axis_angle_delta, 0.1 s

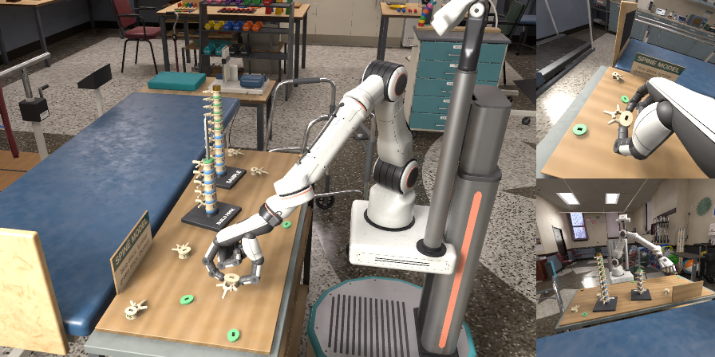R 482 509 83, 2 34 -94, 100 -10 -1, 21, tips 24 37 154, 24 96 156, 9 64 89, -14 61 79, -31 59 72. Base. Camera 225 1431 903, 15 -87 -48, -98 -18 0

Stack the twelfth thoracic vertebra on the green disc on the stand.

position: 0.0 0.0 0.1; rotation: -0.42 0.90 0.14 0.1; gripper: 0.6; thumb: 0.0 0.6 -0.2; index: 0.1 -0.5 -0.2; middle: 0.0 0.0 0.0; ring: 0.0 0.0 0.0; little: 0.1 0.0 0.0
base: 0.0 0.0 0.0
